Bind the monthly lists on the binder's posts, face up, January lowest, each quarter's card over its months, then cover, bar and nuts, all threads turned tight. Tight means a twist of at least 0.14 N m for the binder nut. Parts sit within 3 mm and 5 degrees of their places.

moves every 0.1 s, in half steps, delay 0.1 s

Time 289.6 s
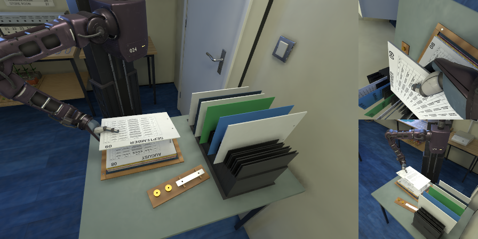C544 R443628359599484503516591462000t513534604i517548605m503545605r489542602l477543591e377554352

R493554517533500510500
R499538506522500505500
R501514503
Rt500510496r501497498
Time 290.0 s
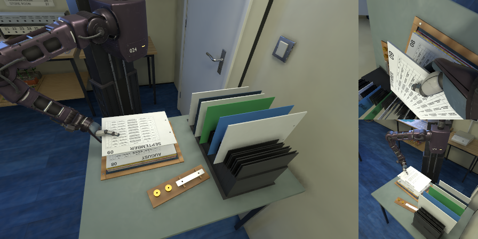C544 R441637362599489500511597480000t513534604i517548605m503545605r489542602l477543591e377558352

hold
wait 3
R504500500501500498500
hold
hold
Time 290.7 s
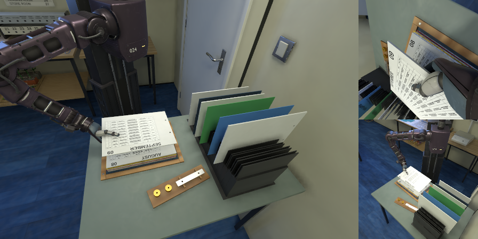C544 R441637362599489500511597480000t513534604i517548605m503545605r490542602l477543591e377558352

R504498502
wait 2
R502508501498504499500
R500516500496508498500
R499514502
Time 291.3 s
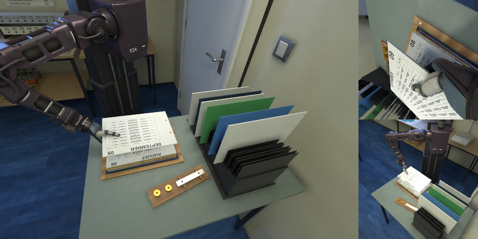C544 R441637362599489500511597479000t513534604i517548605m503545605r490542602l477543591e377559352

R502506501
hold
hold
hold
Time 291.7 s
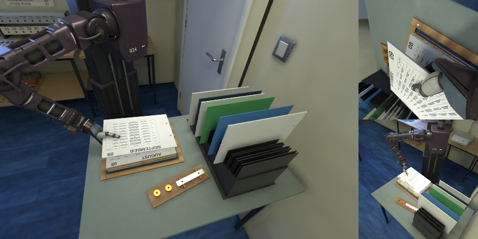C544 R441639362599489497510597478000t513534604i517548605m503545605r490542602l477543591e377561353

R502502501499500497500
R502508501
R501512503
R501514503
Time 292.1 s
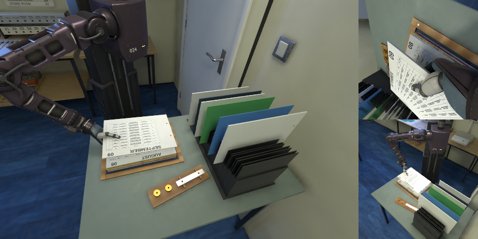C544 R441640362599488497511597477000t513534604i517548605m503545605r490542602l477543591e377563353

R502516501
R502516501
hold
hold
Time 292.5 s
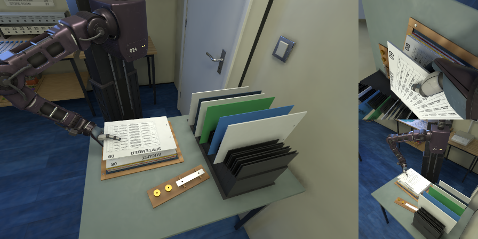C544 R441644362599488497511597477000t513534604i517548605m503545605r490542602l477543591e378566353

hold
R490496498503500514500t500507497i500493497m500498499r500498499
R476494494507502529500t500503499i500498499m500499499r500499500
R463494490508502536500t500499500i500501500m500501500r500501500l500501500
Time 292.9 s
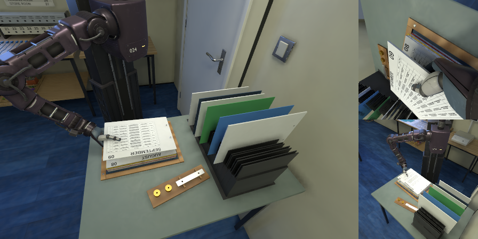C544 R441644361600491497508597478000t513533604i517547605m503545605r489542602l477543591e378564353

R457500488507502534500t500497500i500504500m500504500r500503500l500504500
R452504486502502529500t500496500i500505500m500505500r500505500l500505500
R449506487500500526500r500503500
R447504486498500521500
